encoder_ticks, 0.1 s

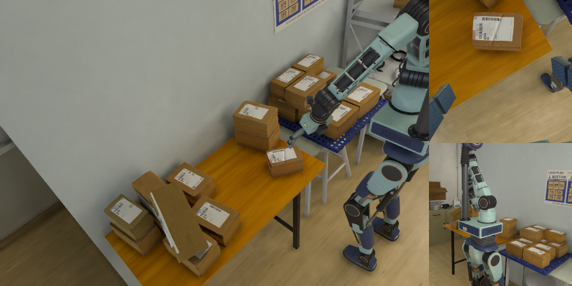R joints -104 27 -36 116 -11 40 97, 253 384 1044, 37 -9 -92, -29 -96 -2, 138. Torso joints 450. Base. Camera -332 1217 2027, 60 -41 -68, -67 -72 -16
861,2357,1634,3367,1925,2506,3147,138,450,0,0,2048

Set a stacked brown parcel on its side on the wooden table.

861,2357,1634,3367,1926,2507,3147,138,450,0,11,2048
